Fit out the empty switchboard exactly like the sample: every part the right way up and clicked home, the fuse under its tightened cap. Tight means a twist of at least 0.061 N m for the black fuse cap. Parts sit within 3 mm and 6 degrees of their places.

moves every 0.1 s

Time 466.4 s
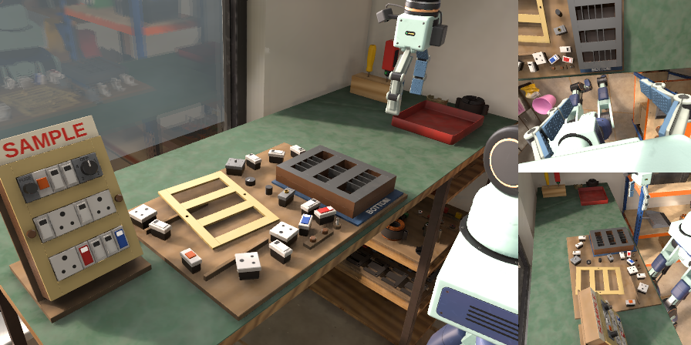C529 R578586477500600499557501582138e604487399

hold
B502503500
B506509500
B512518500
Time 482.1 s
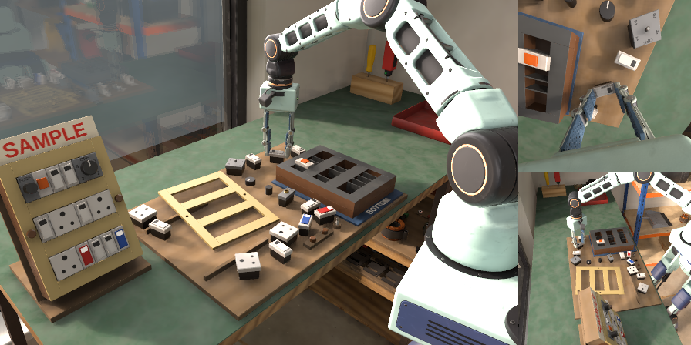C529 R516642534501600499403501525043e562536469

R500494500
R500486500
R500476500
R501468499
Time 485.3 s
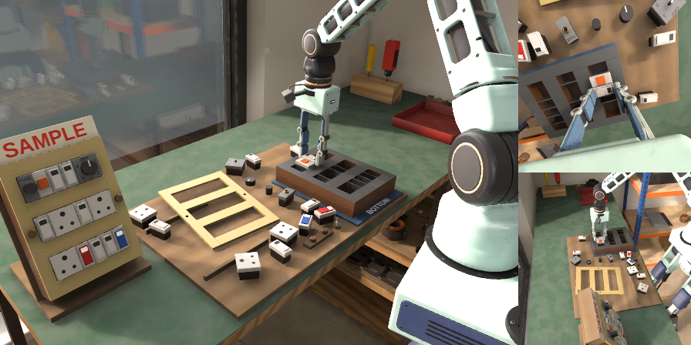C529 R537634511500600499432501573043e574510452

R500512499
R500509499
hold
hold
R500504499
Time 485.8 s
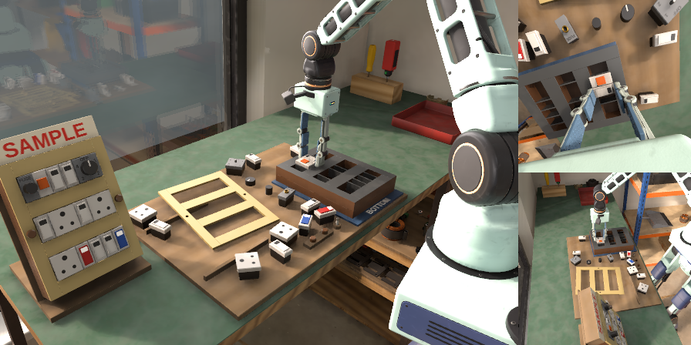C529 R537635511500600499432501573043e573511453

R500500499
hold
R500499499500500500510
R500499499500500500508
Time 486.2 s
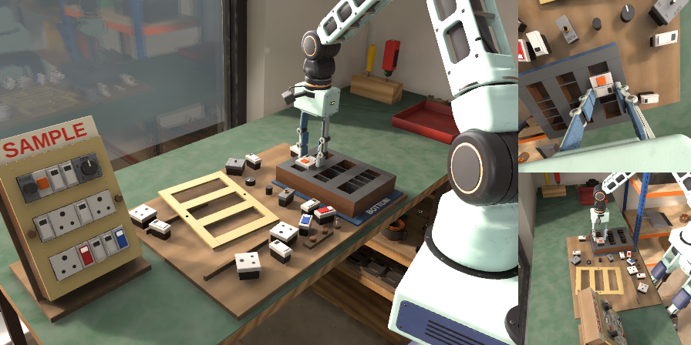C529 R537634510500600499432501573050e574511452

hold
R500500500
hold
R500496500
R500491500
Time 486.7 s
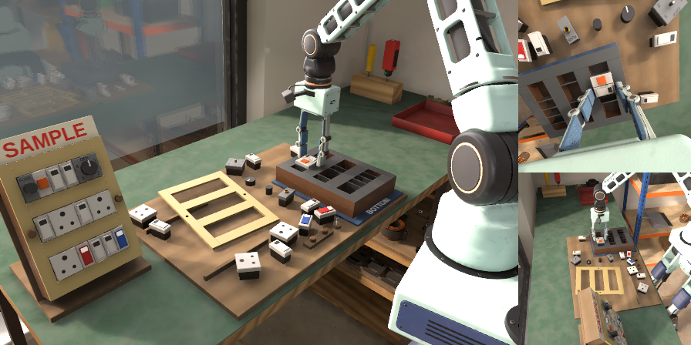C529 R537633510500600499432501573051e574510452

R500489500
R500490500500500500482
R498494498500499500500
R495498496
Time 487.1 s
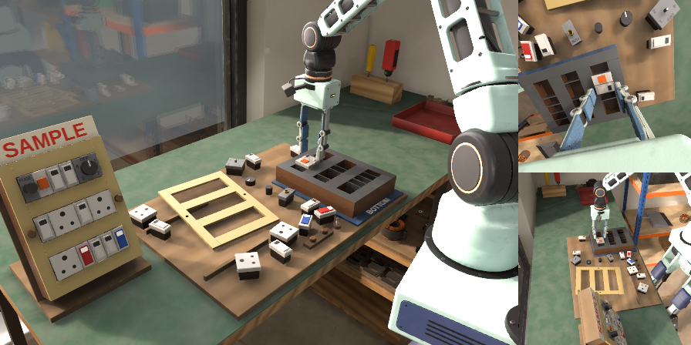C529 R536630510500600499431501573038e574508450

R493500494499498500500
R493500495
R496500497500499500500
hold
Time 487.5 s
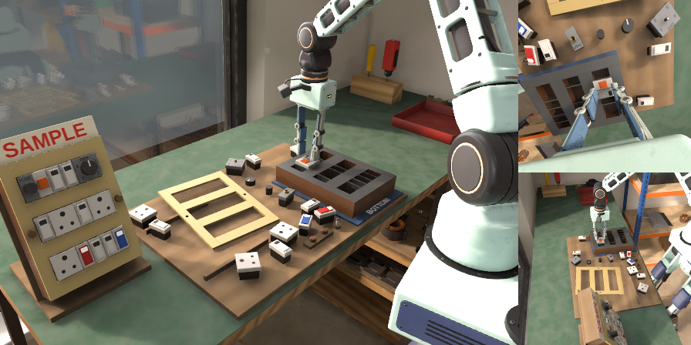C529 R534630508500600499430501571033e573508449

R500502500
R500504500
R500506500
R500509500
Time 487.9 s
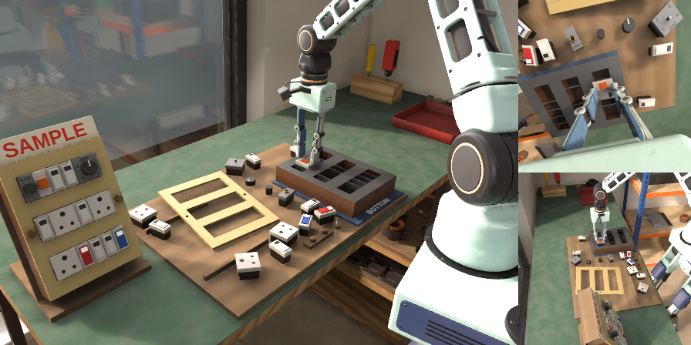C529 R534632508500600498430501571033e573509450

R500511500
R500512501
R499513501
R499514501
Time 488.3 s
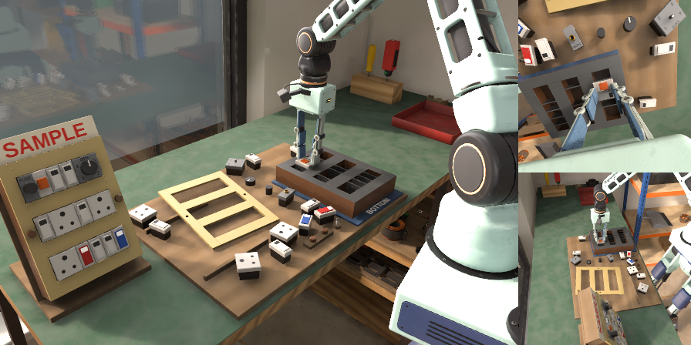C529 R534632508501600499430501571034e572509451

hold
hold
R500505501
R500498501
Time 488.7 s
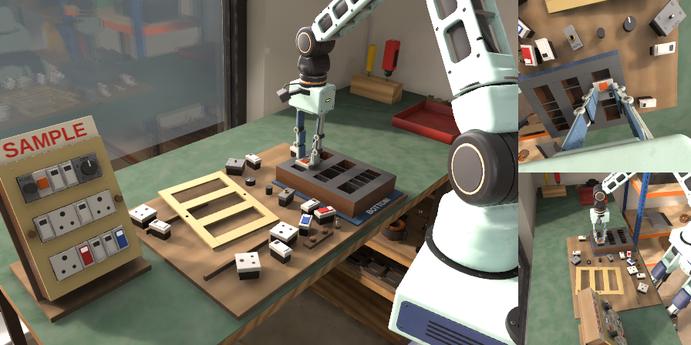C529 R534632508501600498430502571033e572510451

R500494500
R499491500
R494487503
R491488505500501500500
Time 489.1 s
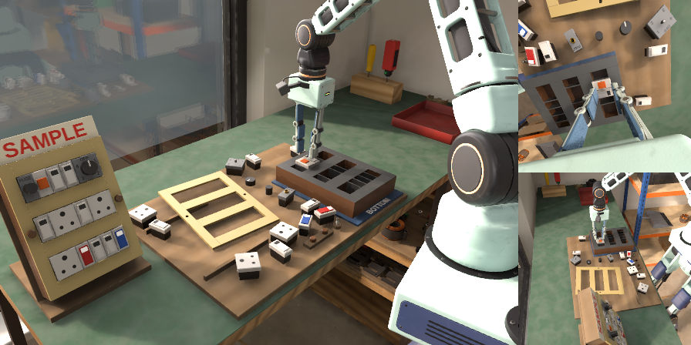C529 R532628509500600499430501571033e573508449

hold
hold
R498498501500500500522
R493496504
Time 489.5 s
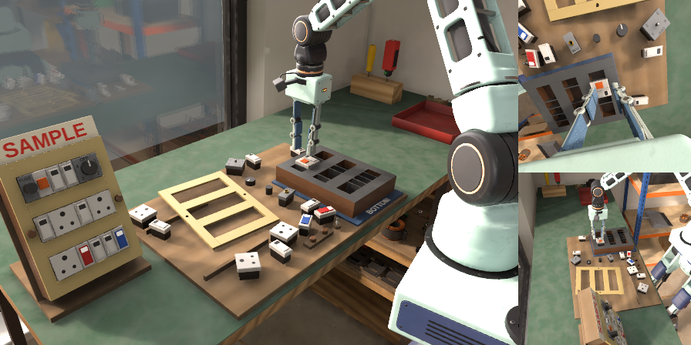C529 R531626510500600498430501572039e572508449

R480497509500502500500
R468498515500503500500
R456500522500504500500
R449503525500504500500
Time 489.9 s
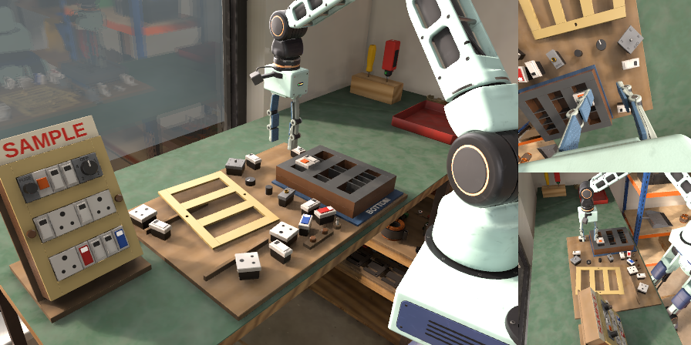C529 R515626518500600498434502575055e565515455

R451507524501504500500
R459509520501503500500
R473509513501502501500
R487509507
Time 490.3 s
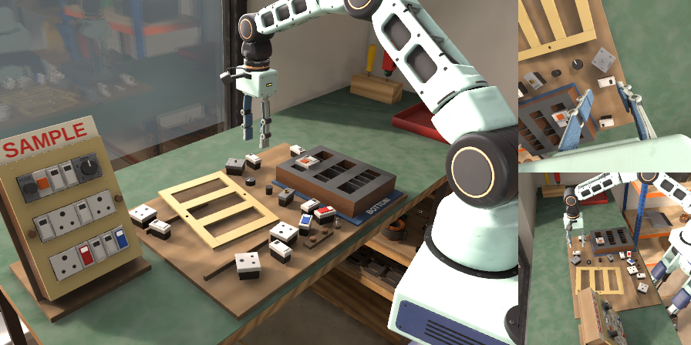C529 R500629525501600498437502578055e553530462

R496506503
hold
R500501500
hold
hold
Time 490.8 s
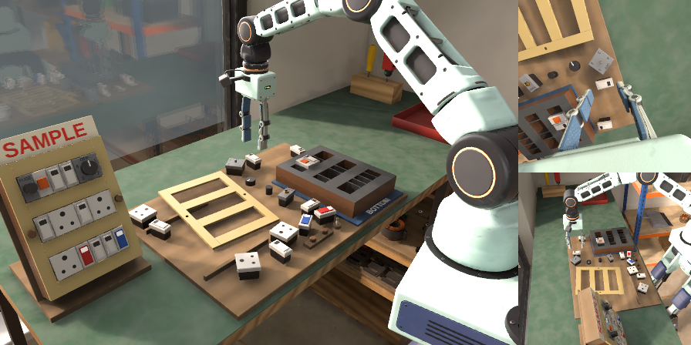C529 R499631526500600499437501578055e552531462

hold
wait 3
R500503500
R500507500
R500514500500501499500
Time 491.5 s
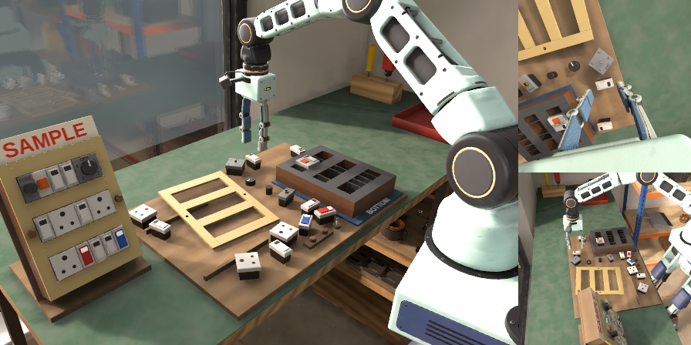C529 R499632526500600499437501578055e552532463

R500519500
R500520500500500500500
R500516500
R500510501
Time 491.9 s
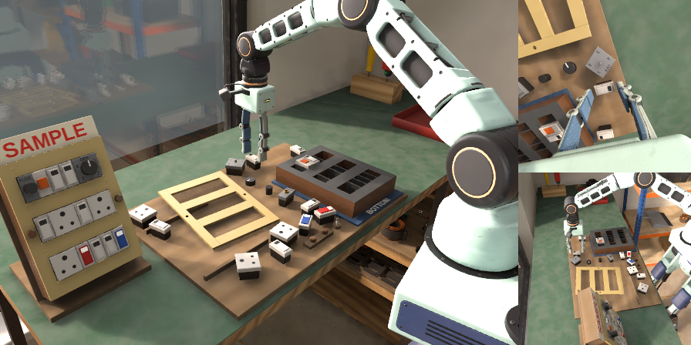C529 R500640526501600499437502578055e551535464

R500505500
R500501500
hold
hold
hold
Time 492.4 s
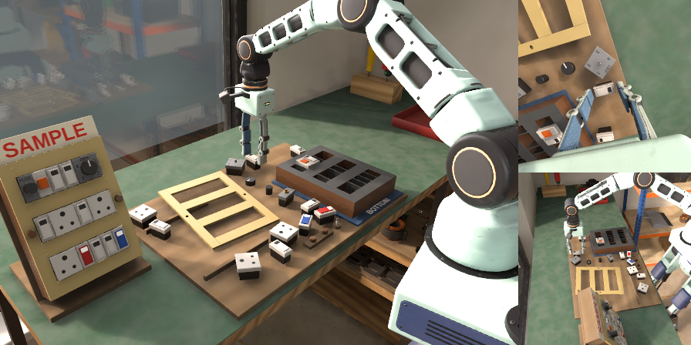C529 R500641526501600499437501578055e551536464

R500500500500500500481
hold
hold
hold
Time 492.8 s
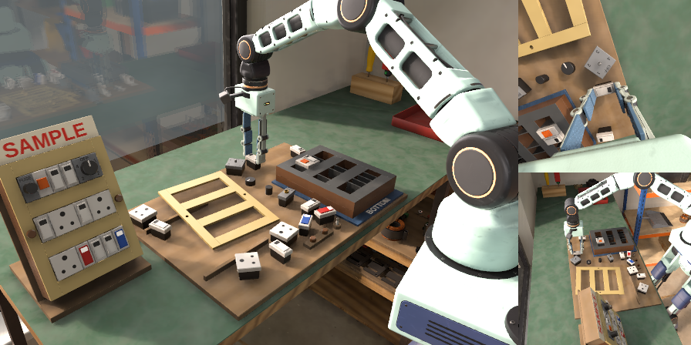C529 R500641526501600499437501578043e551536464

hold
hold
R500498500500500500492
R500494500
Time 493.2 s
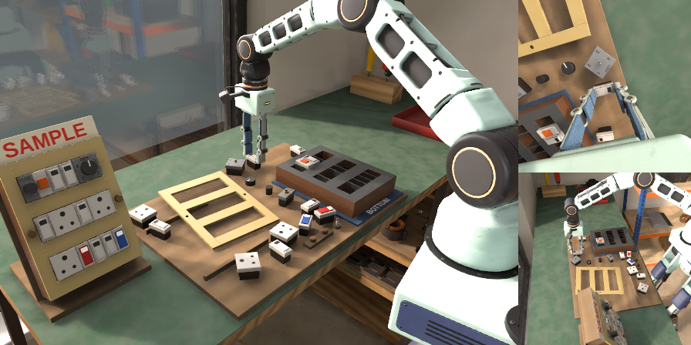C529 R500641526501600499437501578043e551536464

R500484500
R500472500
R503465499
R509463498
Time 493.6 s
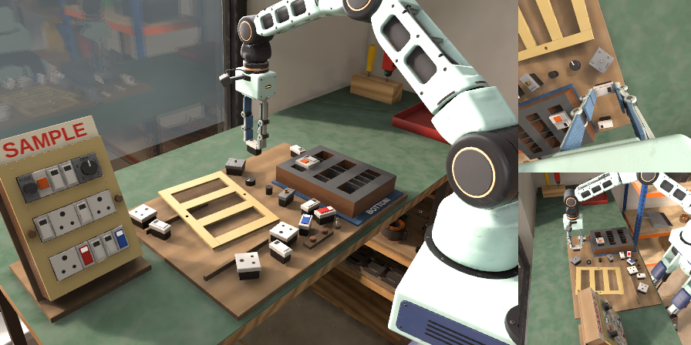C529 R500628526500600499438501578043e552531462

R521470495500499500500
R536482491499497500500
R549492488499496500500
R556498486499496500500
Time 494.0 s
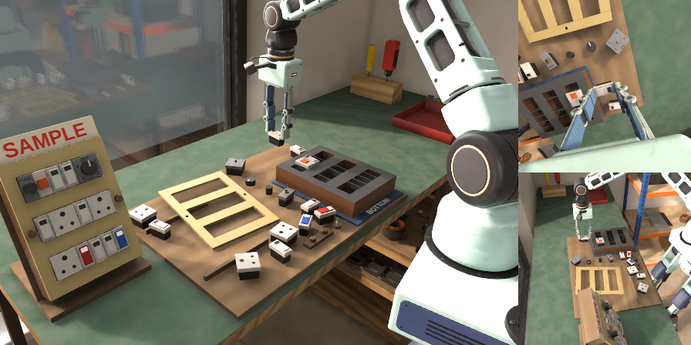C529 R518621521500600499434501575043e563518456

R557501485500496499500
R554502487500496499500
R541503490499497499500
R526505494
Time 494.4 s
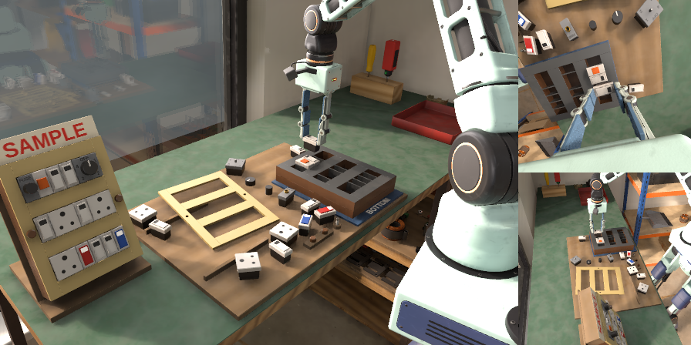C529 R538622515500600499431501572043e575508450

R513505497
R505504499500499500500
hold
R500501500500500500500
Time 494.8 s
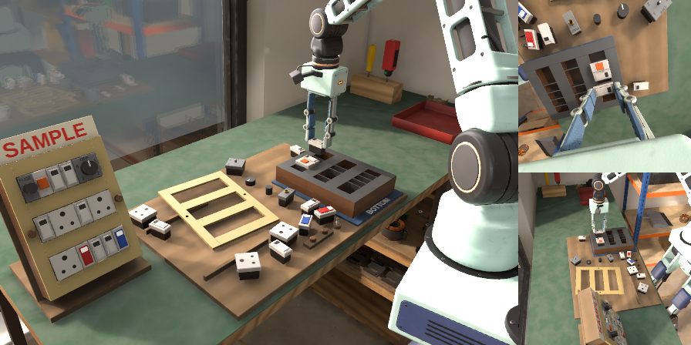C529 R541624515500600499430501571043e577508449

hold
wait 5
R500501500
R500503500
R500507500
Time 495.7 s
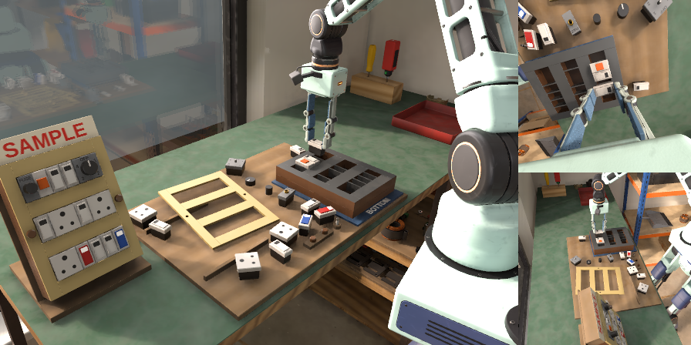C529 R540624515500600499430501571043e576508450

R500511500
R500515500
R499517500
R499518500
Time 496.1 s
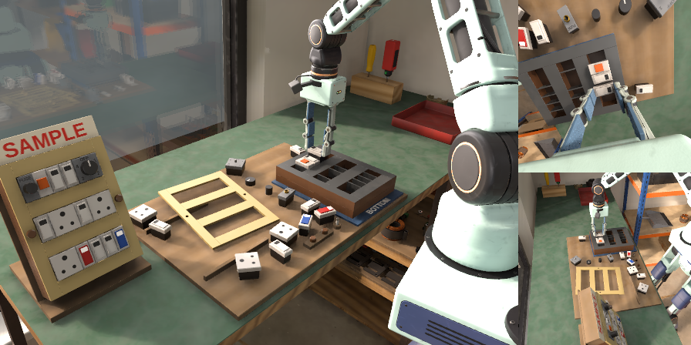C529 R540630515500600499430501572043e576510452

R500517500
R500514499
R500513499
hold
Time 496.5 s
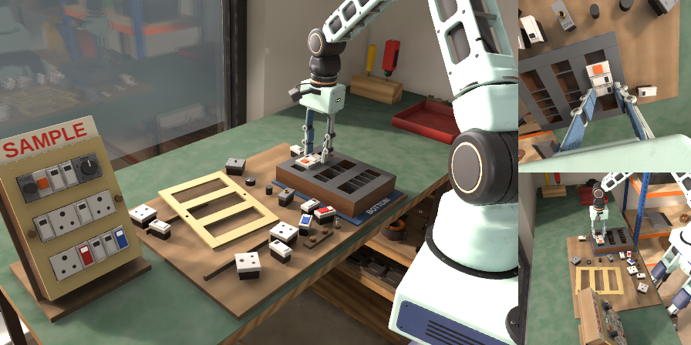C529 R540634515500600499430501572043e575512454

hold
R500504500
R500500499
R500499499
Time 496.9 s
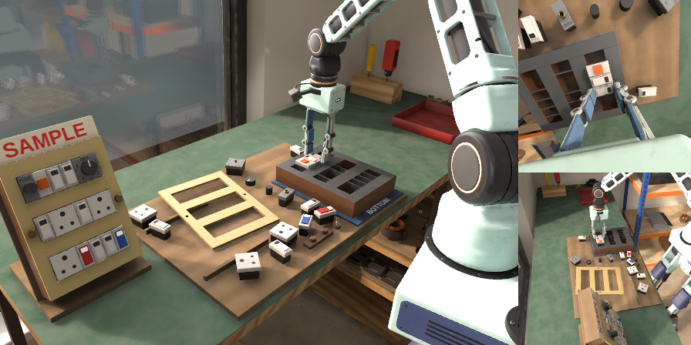C529 R540634515500600499430501572043e575512454

R500499499499500499511
hold
hold
hold
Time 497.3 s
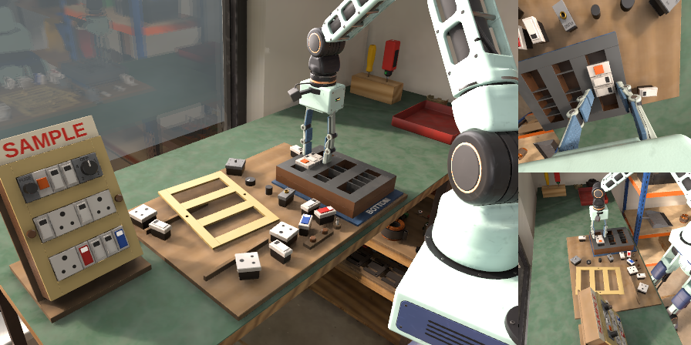C529 R540634514501600498430502572054e575512454

hold
R500497501
R500493500
R499487499500501500500
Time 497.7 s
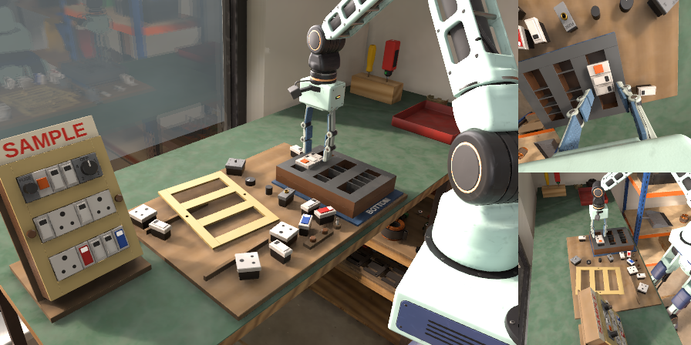C529 R540632514501600498430502572054e575511453

R497482496500504500500
R493483490500512500500
R489487481500521500500
R484494473500530500500
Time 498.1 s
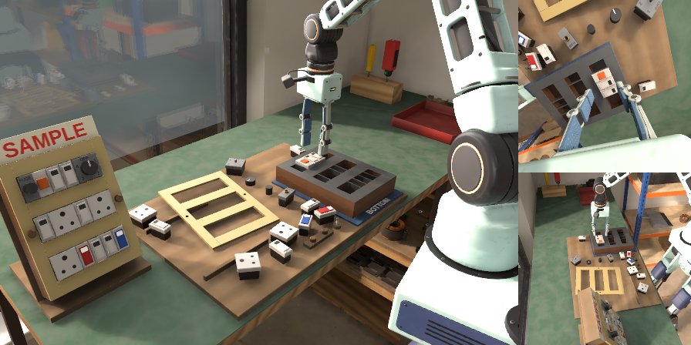C529 R537625509500600499449501586054e574507448

R480499467500537500500
R478502465500540499500
R478502465500540499500
R478503465500540500500
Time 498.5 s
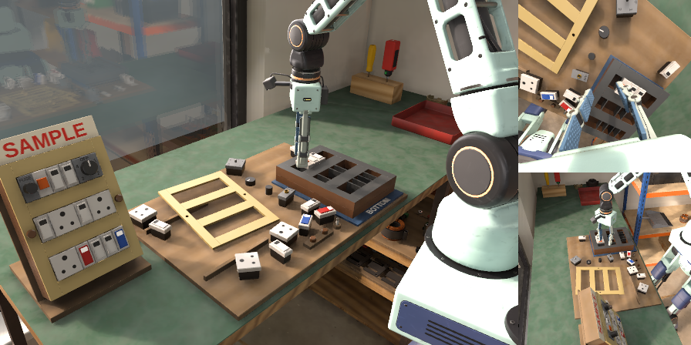C529 R527626494501600499507501600054e566502438

R479503465500540500500
R482505469499535500500
R485506476499528500500
R491508485500517500500
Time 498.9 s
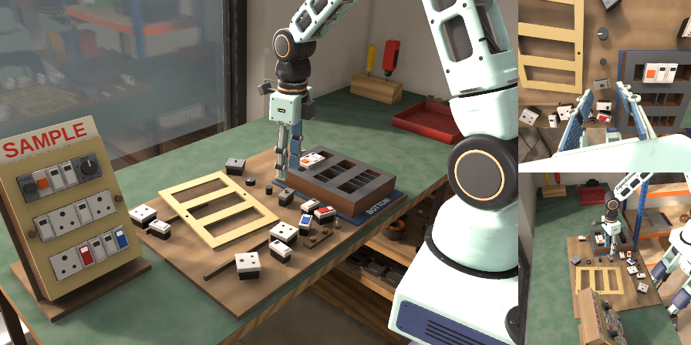C529 R519628481501600499553501585054e560500431

R495508493500508500500
R498505498
R500502500
hold
hold
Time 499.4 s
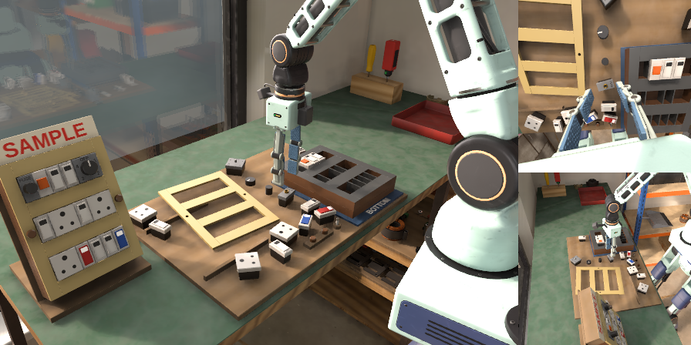C529 R518630480501600499556501583054e558500431

hold
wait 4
R500504500
R500508500
R500514501
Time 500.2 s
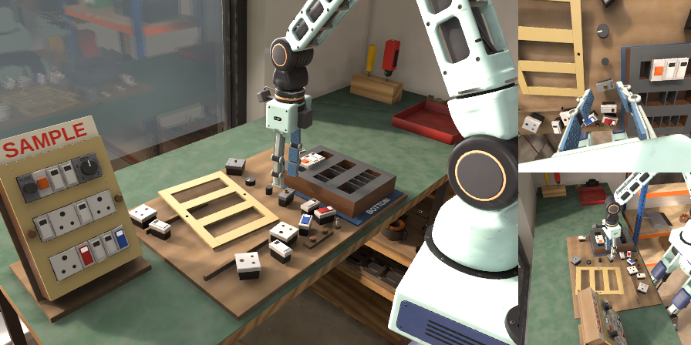C529 R518632480501600499556501583054e558501432

R500519501
R500520500500500501500
R500516500
R500510500
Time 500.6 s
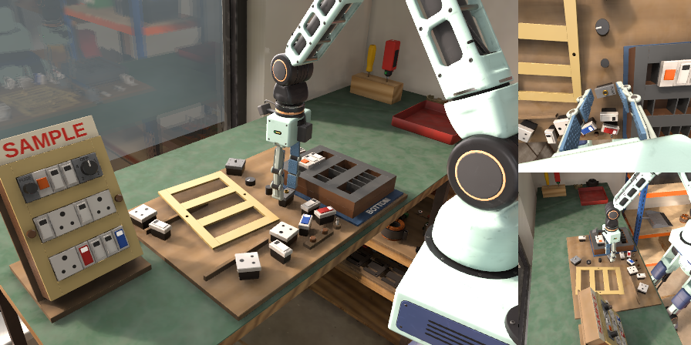C529 R519640481500600499556501583054e555504436

R499505500
hold
R500500500
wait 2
R500500500500500500482
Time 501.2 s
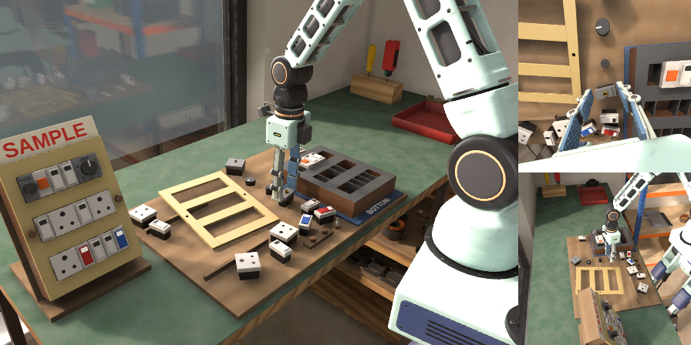C529 R518641481500600499556501583054e555505436

hold
hold
hold
hold
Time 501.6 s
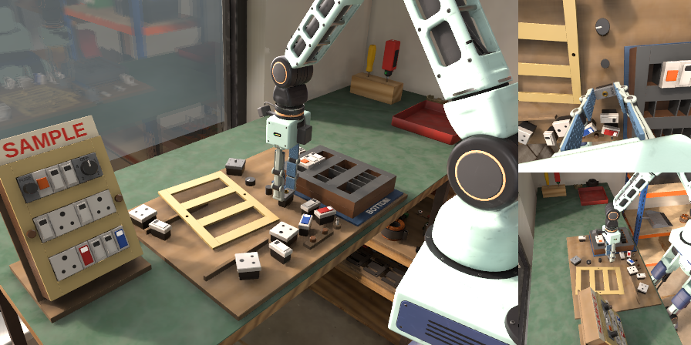C529 R518641481500600499556501583043e555505436

R500500500500500500491
R500499500
R500496500
R500490500
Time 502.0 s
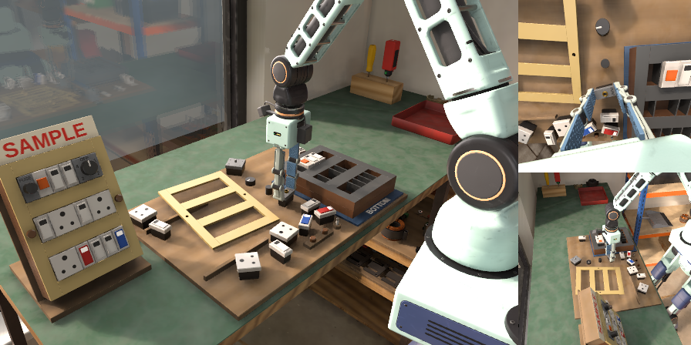C529 R518640481500600499556501583043e555504436

R500479500
R500469501500499500500
R501464502500496500500
R502466504500491499500
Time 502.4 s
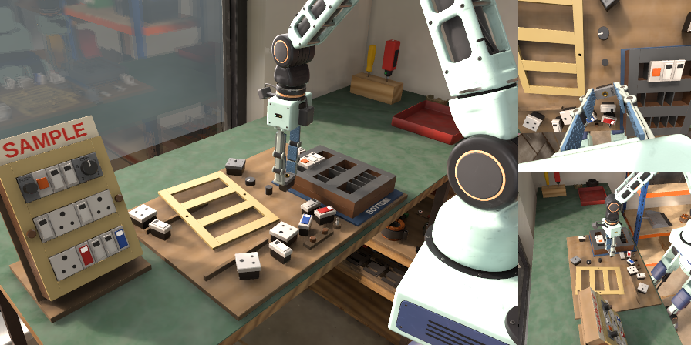C529 R519628481500600499554501584043e560499430

R505476510500480499500
R507486517500470500500
R508495521499462500500
R509500523500458500500
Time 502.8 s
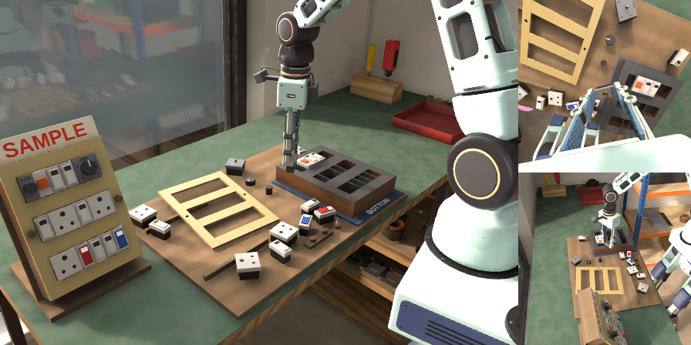C529 R521621487500600499514501599043e564499432

R509502525500456500500
R510501525500455500500
R509502521501459500500
R507503519501465501500
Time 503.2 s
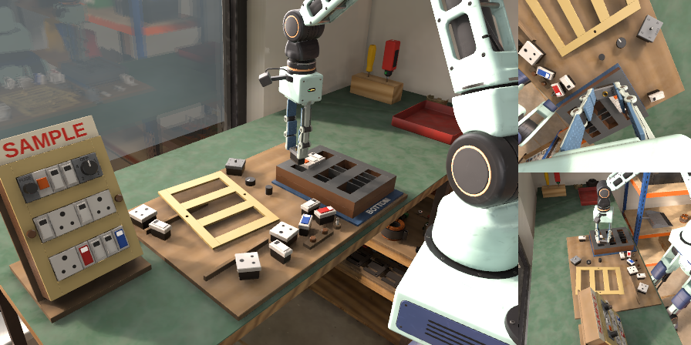C529 R526622498501600499451502587043e568502440

R505504513501475500500
R503505508500486500500
R501504503500494500500
hold
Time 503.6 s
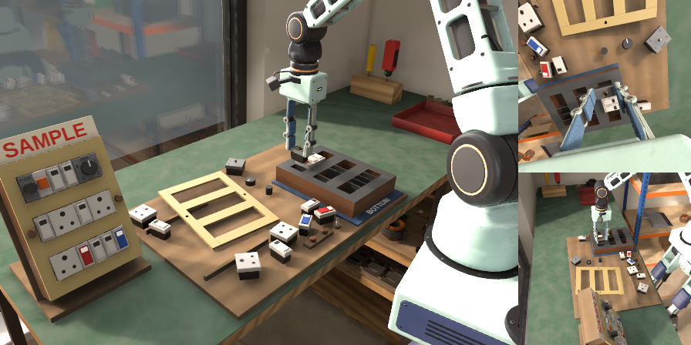C529 R527623502500600499430501572043e570504443

R500501499
hold
R500500500
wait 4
R500501500
R500503500
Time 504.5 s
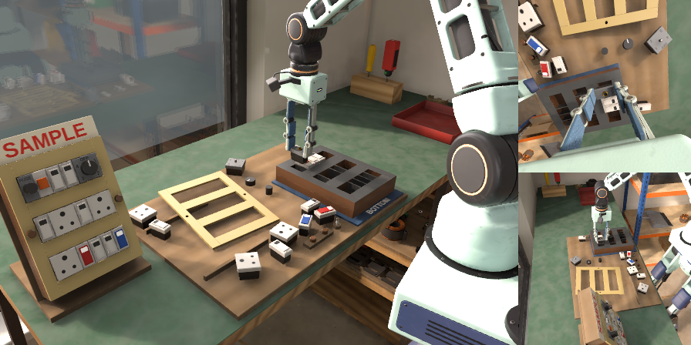C529 R527624502500600499430501572043e570504443

R500507500
R500511499
R500515499
R500517500
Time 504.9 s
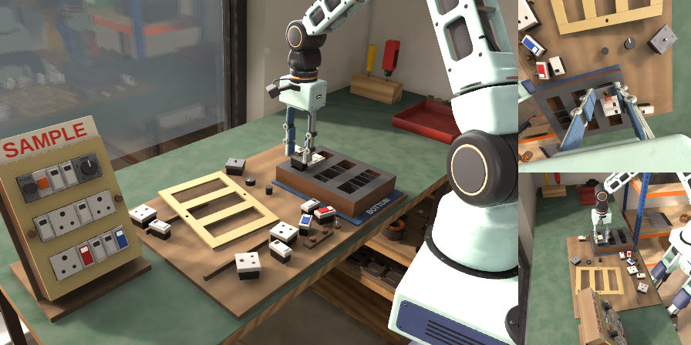C529 R527628501500600499430501572043e569506445

R500518501
R500518500
R500515500
R500512500
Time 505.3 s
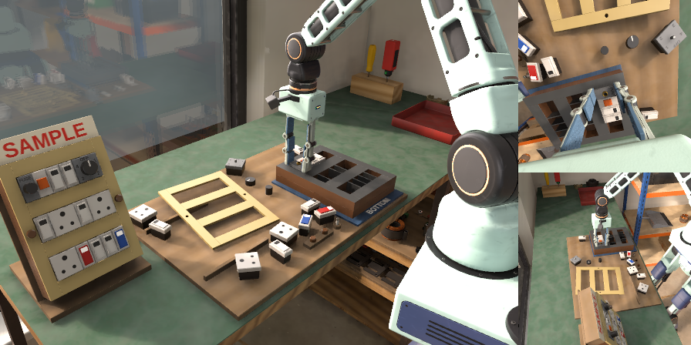C529 R527634501500600499430501572043e568508448

hold
hold
R500504499
R500500499
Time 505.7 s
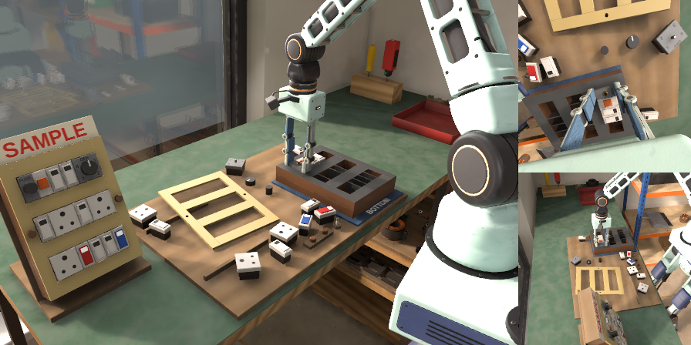C529 R527634501500600499430501572043e568508448

hold
R500499499500500500511
hold
hold
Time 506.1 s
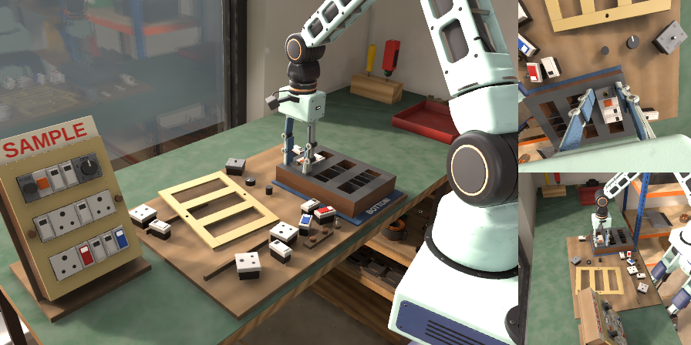C529 R527634501500600499430501572054e568508447

R500500501
hold
R500497500
R500493500
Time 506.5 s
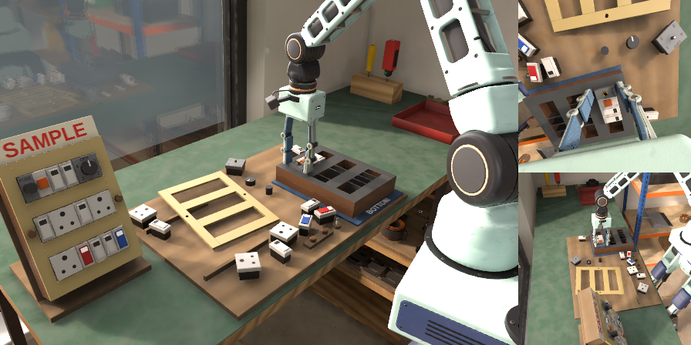C529 R527634501500600499430501572054e568508447

R498486501500501500500
R495481502500504500500
R484483506500511500500
R471488511499520500500
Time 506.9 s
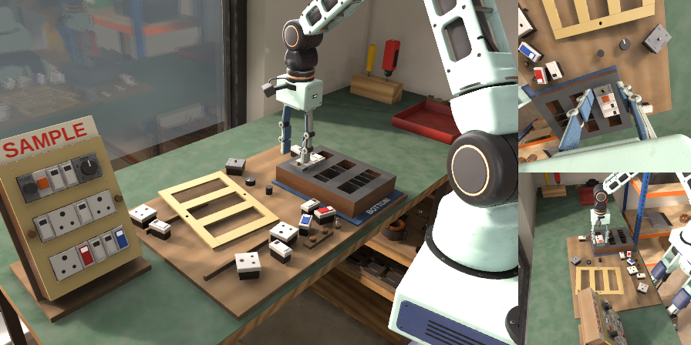C529 R524626503500600500437500577054e567506445

R458495516499528500500
R451500519500534500500
R447503520500537500500
R448504520501536500500
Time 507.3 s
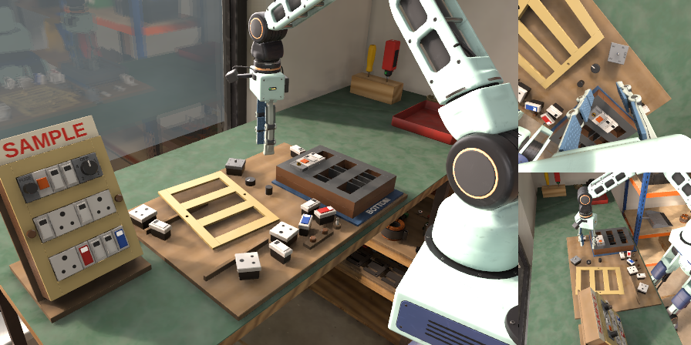C529 R506625510500600498474502596054e553517451

R455506517501531500500
R464508513501525500500
R479510509501515500500
R490509504501507501500
